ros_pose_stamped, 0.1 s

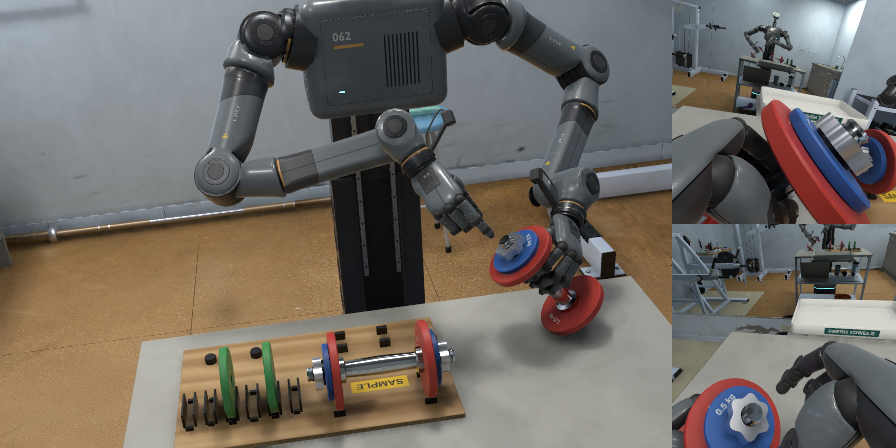R 445 118 1070, 2 62 -79, 99 -11 -5, 35, tips 17 12 124, 27 84 126, 6 43 73, -13 40 65. L 468 205 959, 21 -75 -62, -98 -18 -11, 3, tips 15 -36 121, 24 -56 123, 6 -56 122, -14 -62 120. Base. Camera 1742 -212 1775, -89 5 -46, 11 99 -9
right_pose: {position: {x: 0.4450, y: 0.1183, z: 1.0704}, orientation: {x: -0.709, y: -0.626, z: -0.224, w: 0.236}}
right_gripper: {position: 0.0354}
right_thumb: {thumb_x: 0.0169, thumb_y: 0.0120, thumb_z: 0.1239}
right_index: {index_x: 0.0270, index_y: 0.0844, index_z: 0.1257}
right_middle: {middle_x: 0.0056, middle_y: 0.0434, middle_z: 0.0730}
right_ring: {ring_x: -0.0132, ring_y: 0.0404, ring_z: 0.0647}
left_pose: {position: {x: 0.4681, y: 0.2048, z: 0.9595}, orientation: {x: 0.676, y: -0.595, z: 0.365, w: 0.236}}
left_gripper: {position: 0.0033}
left_thumb: {thumb_x: 0.0152, thumb_y: -0.0361, thumb_z: 0.1213}
left_index: {index_x: 0.0243, index_y: -0.0561, index_z: 0.1234}
left_middle: {middle_x: 0.0056, middle_y: -0.0556, middle_z: 0.1224}
left_ring: {ring_x: -0.0140, ring_y: -0.0623, ring_z: 0.1201}
base: {forward: 0.0000, left: 0.0000, turn_left: 0.000}

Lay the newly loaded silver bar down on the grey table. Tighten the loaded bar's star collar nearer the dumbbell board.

right_pose: {position: {x: 0.4441, y: 0.0773, z: 1.0690}, orientation: {x: -0.711, y: -0.630, z: -0.228, w: 0.213}}
right_gripper: {position: 0.0408}
right_thumb: {thumb_x: 0.0169, thumb_y: 0.0069, thumb_z: 0.1229}
right_index: {index_x: 0.0269, index_y: 0.0864, index_z: 0.1247}
right_middle: {middle_x: 0.0056, middle_y: 0.0435, middle_z: 0.0753}
right_ring: {ring_x: -0.0131, ring_y: 0.0404, ring_z: 0.0670}
left_pose: {position: {x: 0.4663, y: 0.1987, z: 0.9597}, orientation: {x: 0.683, y: -0.607, z: 0.348, w: 0.213}}
left_gripper: {position: 0.0000}
left_thumb: {thumb_x: 0.0194, thumb_y: -0.0565, thumb_z: 0.1132}
left_index: {index_x: 0.0228, index_y: -0.0407, index_z: 0.1170}
left_middle: {middle_x: 0.0056, middle_y: -0.0523, middle_z: 0.1205}
left_ring: {ring_x: -0.0140, ring_y: -0.0598, ring_z: 0.1192}
base: {forward: 0.0000, left: 0.0000, turn_left: 0.001}
